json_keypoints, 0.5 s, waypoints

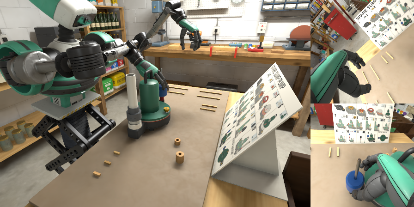R 430 167 964, 23 37 -90, 86 -51 1, 62, tips 15 8 125, 23 85 126, 7 86 126, -10 40 66, -21 39 60. L 521 351 1114, 0 0 -100, -99 13 0, 49, tips 15 -15 124, 23 -79 125, 6 -79 125, -10 -40 66, -22 -40 59. Base. Camera 757 -577 1254, -38 81 -43, 91 42 -3
{"right": {"points": [402.5, 122.5, 1072.3, 395.2, 187.8, 963.7, 465.8, 145.6, 964.8], "thumb": [15.3, 8.0, 124.6], "index": [23.4, 85.1, 125.7], "middle": [6.6, 85.6, 125.5], "ring": [-10.0, 40.3, 66.2], "little": [-21.1, 39.4, 59.5]}, "left": {"points": [521.2, 350.8, 1234.5, 486.8, 355.8, 1114.5, 555.3, 346.9, 1114.4], "thumb": [14.5, -15.2, 124.4], "index": [23.4, -79.3, 125.4], "middle": [6.1, -79.2, 125.0], "ring": [-9.8, -40.2, 65.7], "little": [-21.8, -39.6, 59.0]}, "base": [0.0, 0.0, 0.000]}

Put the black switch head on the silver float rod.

{"right": {"points": [403.2, 91.9, 1181.4, 387.1, 149.7, 1069.6, 461.5, 114.1, 1070.9], "thumb": [15.3, 7.6, 124.6], "index": [23.3, 85.2, 125.7], "middle": [6.5, 85.1, 125.5], "ring": [-10.0, 40.4, 66.3], "little": [-20.7, 39.5, 59.6]}, "left": {"points": [441.5, 387.2, 1135.8, 406.1, 394.1, 1015.9, 476.2, 380.0, 1015.7], "thumb": [14.6, -13.7, 124.3], "index": [23.4, -80.3, 125.3], "middle": [6.1, -80.2, 124.9], "ring": [-9.8, -40.2, 65.2], "little": [-21.6, -39.6, 59.1]}, "base": [-0.1, 0.0, 0.000]}
